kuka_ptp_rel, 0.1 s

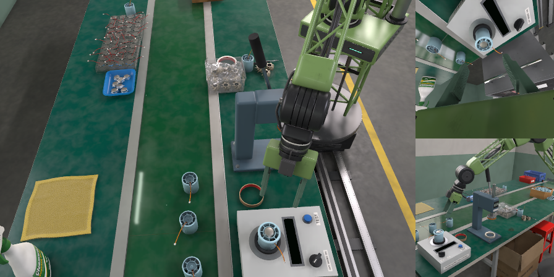R joints -17 45 82 0 28 0, 1034 294 995, 41 12 -90, -29 96 0, 72. Torso joints 610. Base. Camera 1426 448 1738, -45 -43 -78, -64 76 -5

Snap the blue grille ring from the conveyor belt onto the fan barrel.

END
